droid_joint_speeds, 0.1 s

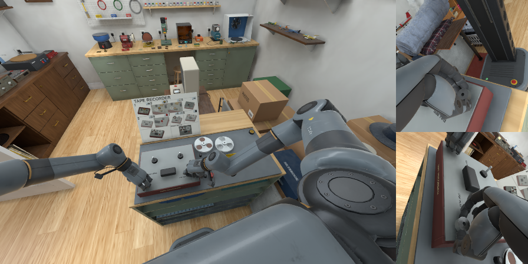R joints 60 64 -116 112 -18 -19 90, 406 -103 68, 1 0 -100, 61 80 0, 9, tips 17 28 107, 25 62 109, 6 44 69, -13 40 61. L joints 74 51 -119 76 -33 56 48, 438 160 84, 0 1 -100, 71 70 1, 18, tips 16 -29 124, 25 -64 124, 6 -63 124, -14 -59 121. Torso joints 831. Base. Head -19 49. Camera 124 -26 753, 62 -22 -75, -33 -94 0

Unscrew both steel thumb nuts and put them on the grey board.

[0.35, -0.31, -0.06, -0.75, -0.36, 1.85, -1.00, 1.00, 0.000, 0.000, 0.000, 0.000, 0.000, 0.000, 0.000, 0.000, 0.000, 0.000, 0.000, -0.014, -0.35, 0.74, 0.20, 0.87, 0.42, -1.46, 1.03, 0.97, -0.003, -0.010, 0.000, 0.000, 0.000, 0.000, 0.000, 0.000, 0.000, 0.000, 0.000, 0.000, 0.000, 0.000, 0.000, 0.00, 0.00, 0.00]
